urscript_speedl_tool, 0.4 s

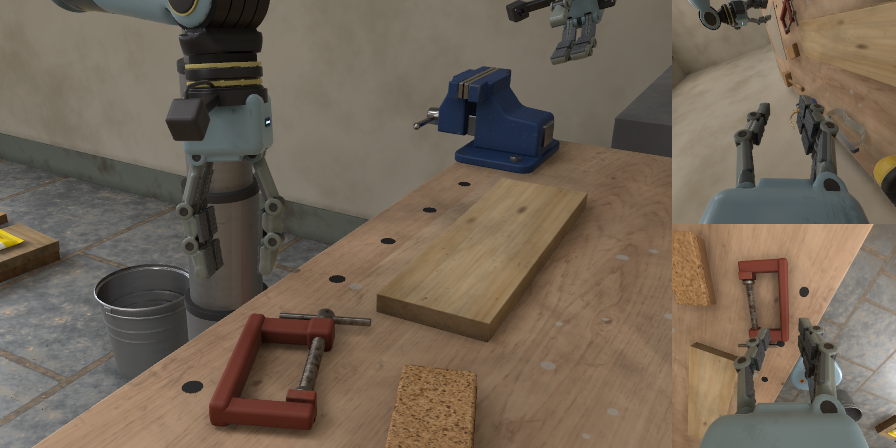R -85 295 603, 5 98 -20, -99 7 12, 38. L 290 165 990, -38 28 -88, 41 91 11, 38. Camera 393, 0 39 92, 100 0 0

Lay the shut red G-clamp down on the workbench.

speedl(in_tool([-0.005, 0.000, -0.039, 0.00, -0.01, -0.02]), a=5) # right
rq_move(161) # right
speedl(in_tool([0.000, 0.000, 0.000, 0.00, 0.00, 0.00]), a=5) # left
rq_move(162) # left
